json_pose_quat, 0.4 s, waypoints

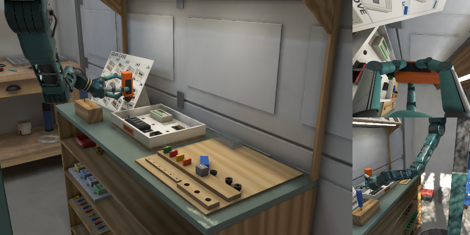R 514 337 1013, 87 -48 -1, -22 -40 89, 41, tips 0 -21 147, 18 10 147, -39 22 154. Base. Camera -148 -1057 1389, 52 79 -32, 83 -56 -1
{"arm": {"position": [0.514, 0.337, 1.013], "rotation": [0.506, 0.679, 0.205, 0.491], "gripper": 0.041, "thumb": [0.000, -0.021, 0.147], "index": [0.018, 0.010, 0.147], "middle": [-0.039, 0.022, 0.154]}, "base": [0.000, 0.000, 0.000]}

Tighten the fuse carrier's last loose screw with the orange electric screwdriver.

{"arm": {"position": [0.514, 0.336, 1.002], "rotation": [0.505, 0.685, 0.200, 0.485], "gripper": 0.025, "thumb": [0.000, -0.014, 0.144], "index": [0.004, 0.003, 0.140], "middle": [-0.002, 0.002, 0.137]}}
